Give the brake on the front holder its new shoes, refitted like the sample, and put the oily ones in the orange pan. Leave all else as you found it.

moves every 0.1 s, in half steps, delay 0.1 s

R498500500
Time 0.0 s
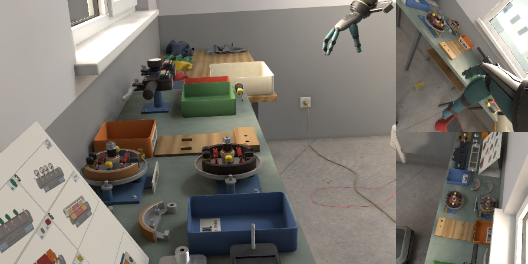C520 R603558587500600500401500488081t513490603i518589604m503590605e700517562

hold
Re492494482
R498500502e488492473
Re487492477
hold
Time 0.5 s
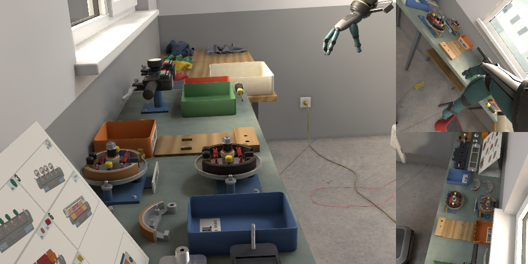C520 R603558587500600500401500488081t513490603i518589604m503590605e699516560

hold
hold
hold
B505504498
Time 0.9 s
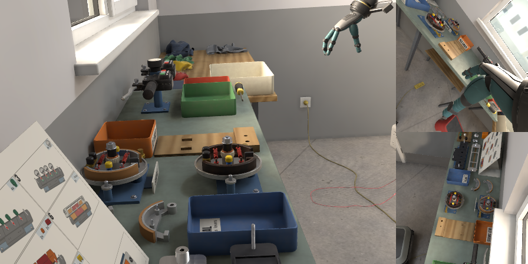C520 R603558587500600500401500488081t513490603i518589604m503590605e699516558

B515511495
B526518491
B536525487
B543530484
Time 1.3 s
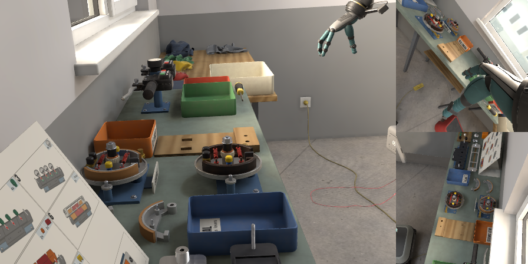C520 R597558583500600500400500490081t513490603i518589604m503590605e693515553

B549534483
B552536482
B553537481
B551536481
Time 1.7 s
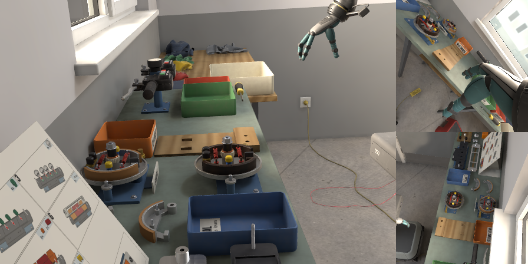C520 R579558570500600500400500495081t513490603i518589604m503590605e675515537

B547533483
B541528486
B532523489
B522516492
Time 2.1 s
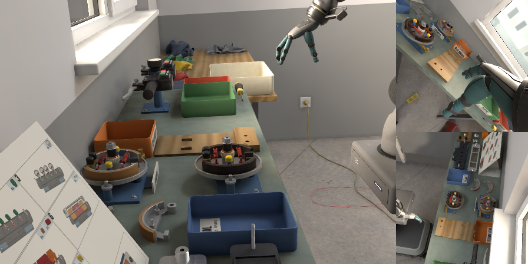C520 R562558560500600500400500500081t513490603i518589604m503590605e655516522

B512508495
hold
hold
hold
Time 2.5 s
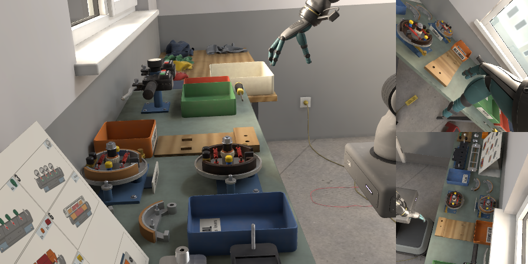C520 R558558558500600500400500501081t513490603i518589604m503590605e649516517

hold
hold
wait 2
R498504502
R498518502e500518500
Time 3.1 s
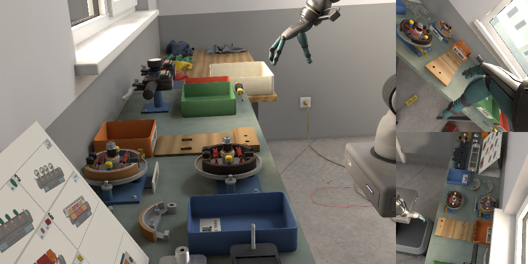C520 R558558558500600500400500501081t513490603i518589604m503590605e649516517

R498536500e500536500
R498554500e500550500
R498560500e500552500
R498558502e500552500
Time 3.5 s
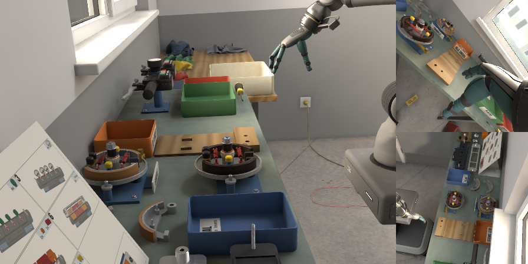C520 R558565558500600500400500501081t513490603i518589604m503590605e649520517

R500554502e500552500
R500552502e500552500
R500546500e500552500
R498534500e500546500
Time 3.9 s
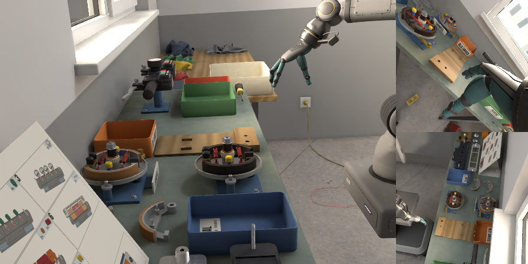C520 R558575558500600500400500501081t513490603i518589604m503590605e649529517

hold
hold
R498500502
hold
hold
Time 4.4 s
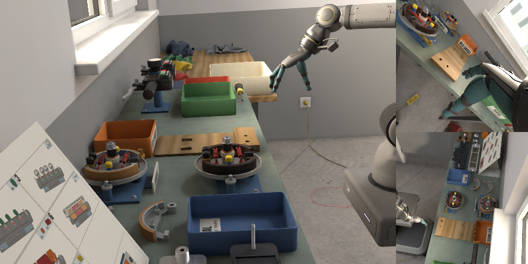C520 R558578558500600500400500501081t513490603i518589604m503590605e649535517

hold
hold
Ri501500500m501500500
Ri502500500
Rm502500500
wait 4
R490496492500502500500t500504501i500493501m500496500
R480492481500504500500t500509501i500487501m500490500
R465492464500506500500t500511501i500486501m500488500
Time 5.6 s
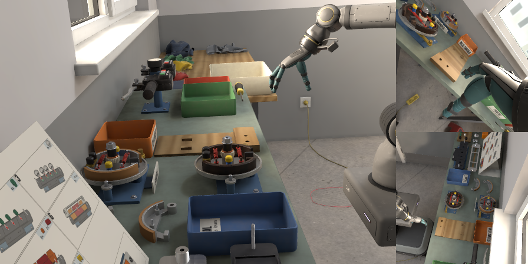C520 R558578558500600500400500502081t513490604i520587605m505589605e649535517

R452496449500508502500t500513500i500489500m500488500
R443500434500510502500t500511500i500489500m500488500
R434504428500512502500t500511500i500489500m500488500
R433508424500514502500t500513500i500489500m500488500
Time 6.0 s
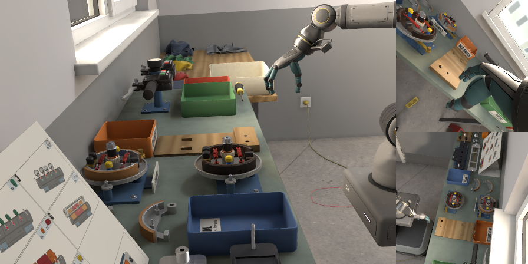C520 R551577550499600500400499506056t513505605i520571606m505574605e647534516

R431510423500514502500t500512500i500489500m500488500
R431510423499514504500t500510500i500494500m500490500
R431512423499512504500t500503500i500495500m500495500
R431512423499512504500t500503500m500497500
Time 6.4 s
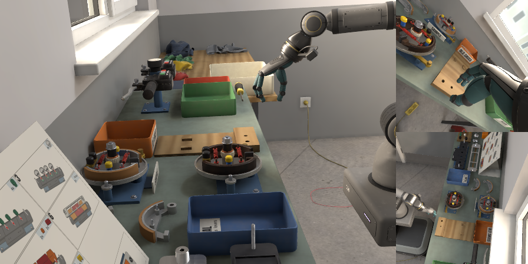C520 R539578536499600501401499515029t513518605i520558606m505560605e641532514

R431514423500512502500t500503499i500496499m500498499
R430516425500514502500t501518495i499491497m500491497
R430516425500514502500t500502500i500499500m500499500
R431518423499514504500t501512497i500496499m500494498
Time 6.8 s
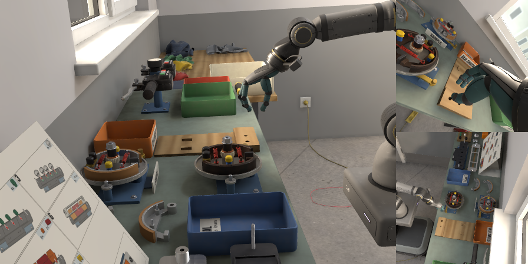C520 R526581521497600501403497523012t513528603i519551604m505553604e630530513

R433518424499512504500t499493502i501505501m500504501
R438520429499512504500m500503501
R442520438500512502500
R453518451500510502500
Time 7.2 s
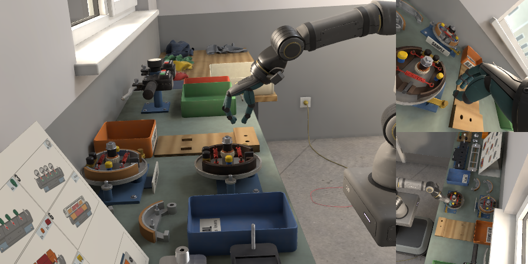C520 R516584509496600501405496530016t513526604i520554605m505555604e620530515

R465516464
R478514477500504502500
R487512487
R493508494
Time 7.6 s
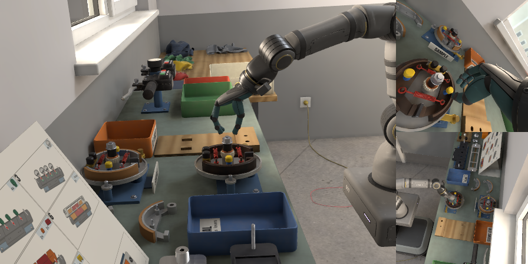C520 R509587502496600502406495534021t512522604i520556605m505556605e611530517

hold
hold
hold
hold
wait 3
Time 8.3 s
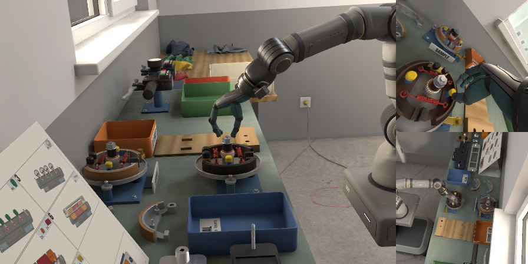C520 R508588501495600502406495535021t512522604i520556605m505556605e610531517

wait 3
R499516504
R499530506
R499536506502500500500
R499528504
R502518502
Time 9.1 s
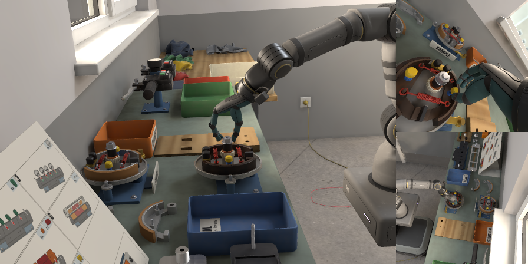C520 R508592501495600502406495535021t512522604i520556605m505556605e609531517

hold
R500502502
hold
hold
Rt501506500i500496500m500495500
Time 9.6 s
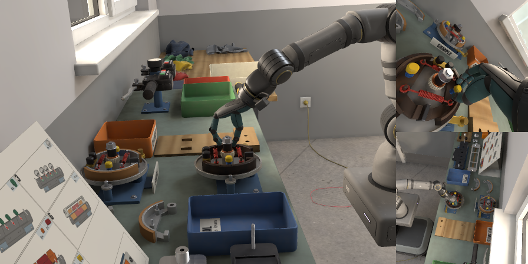C520 R508594502495600502406494535021t512522604i520556605m505556605e609531517

hold
Rm500495500
Rt500505500i500496500m500495500
Rt500499500i500496500m500495500
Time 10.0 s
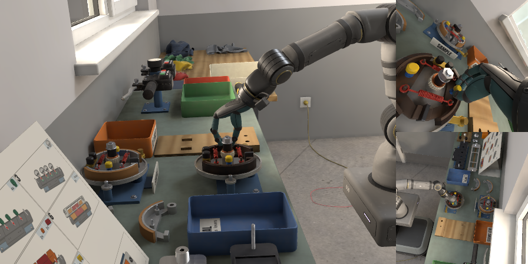C520 R508594501495600502406494535012t513527605i520552605m505551605e609531517

Rt500499500i500496500m500495500
Rt500504499i499499500m500498499
Rt501513496i499497498m500496497
Rt502520493i498494497m499493496
Rt502521492i499492497m499492496
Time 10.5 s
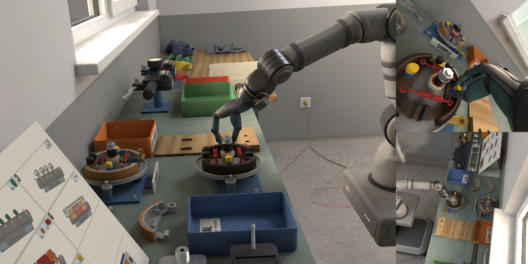C520 R508594502495600502406495535009t513528604i520550605m506549605e609531517

R500494502t502519493
R498486502
R498480502m500492496
R498474502i498492497
R500482502t501515495i498493498m500493497
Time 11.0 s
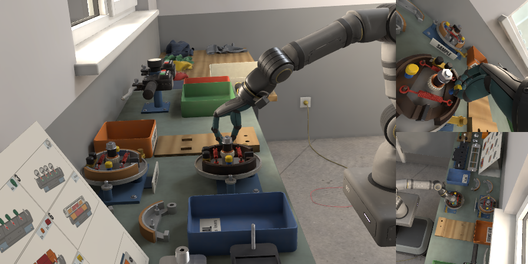C520 R508592501495600503406494535006t513530604i521550605m505548605e609531517

hold
hold
hold
R500492510t501513495i498493497m500494497
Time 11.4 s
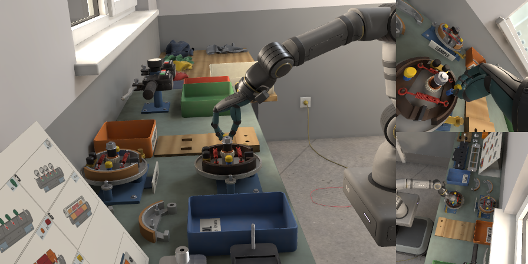C520 R508590502495600502406494535007t513530604i520550605m505548605e610531517

R501488525500502500500t501511496i498494498
R501498553500508500500t500510497m500495498
R499518578500512500500t500509497i499495498m499496498
R499538596500516500500i499495498
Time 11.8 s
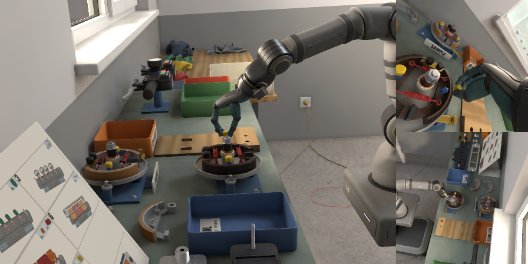C520 R508589507495600503407494537008t513529604i520550605m506548605e611531517

R500550602500516502500t500509497
R502556601500516502500
R502560593500514500500t500508498i499496499m500497499
R502556574500512500500
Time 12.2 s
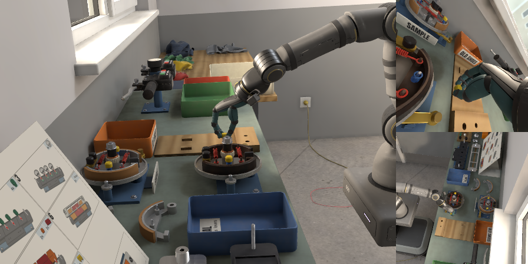C520 R508598524495600503411494546008t513529604i520550605m505548605e611531519

R501550553500508500500
R499540531
R499532512
R500520502
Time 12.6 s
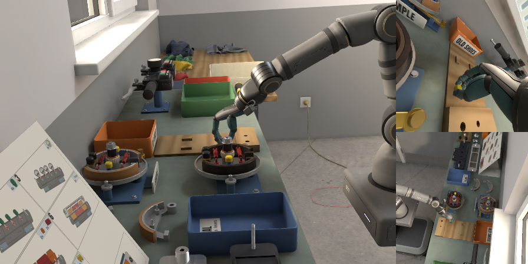C520 R508606533495600503413494550008t513529605i520551605m505549605e608531521

hold
Rt500507497
hold
hold
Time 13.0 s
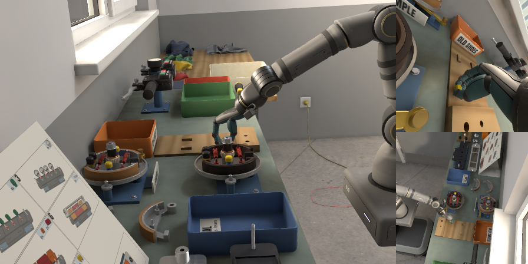C520 R508608533495600503413494550008t512530604i520551605m505549605e607531521

hold
hold
Rt500504499i500498499m500498499
Rt500500501i500500501m500499500
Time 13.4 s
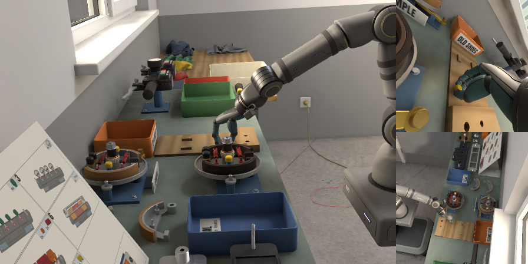C520 R508608533495600503413494550008t512529604i520551605m505549605e607531521

Rt500499500i500501500m500501500
Rt500498500i500502500m500502500
Rt500497499i500502499m500502499
Rt500497500i500503500m500503500
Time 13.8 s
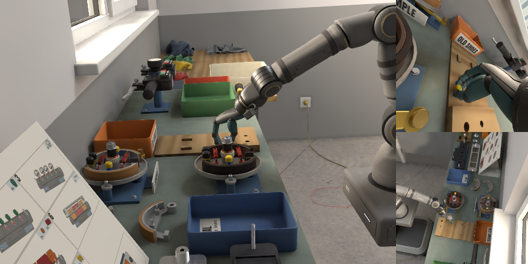C520 R508608533495600503413494550011t512528604i520552606m505551606e607531521

R500500502t500495500i499504500m500505500
Rt500495500i500503500m500503500
Rt500495500i500501500
Rt500496500
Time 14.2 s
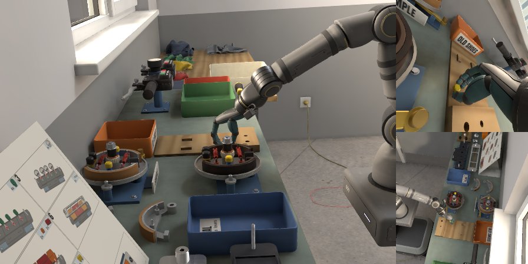C520 R508608533495600503413494550019t512524604i520556605m505555605e607531521

R500492500
R500480500
R494462489500504500500t500501501m500502500
R488450469500510500500
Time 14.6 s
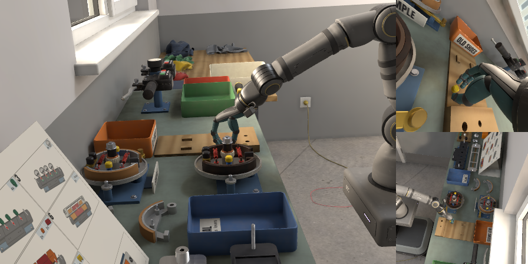C520 R508606533495600503414494550022t512521604i520556605m505555605e607531521

R478442440500518500500
R471442418500522500500m501500500
R466446402500526498500
R465452398500528498500
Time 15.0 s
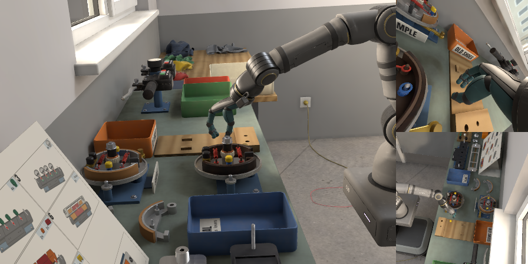C520 R505597522495600504419494559021t512522605i520556605m505556605e606532520

R464458394500530500500
R465464396500530500500
R468472403500526500500
R472482420500522500500
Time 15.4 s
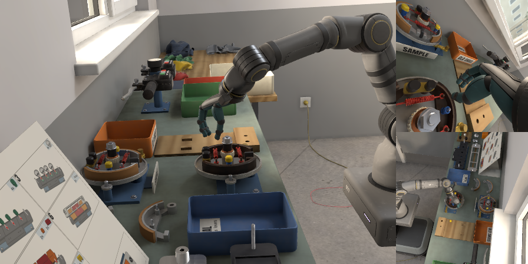C520 R499589504496600504431495572021t512523605i520556605m506556605e594536516

R480492442500516500500e448536476
R487502464500510500500
R494506482500506500500
hold
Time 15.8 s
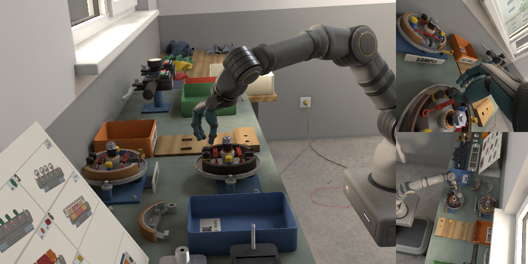C520 R496588494497600505438494578021t512523605i520556605m506556605e584542511

hold
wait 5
R500514500
R500526500498500502500
R498532500
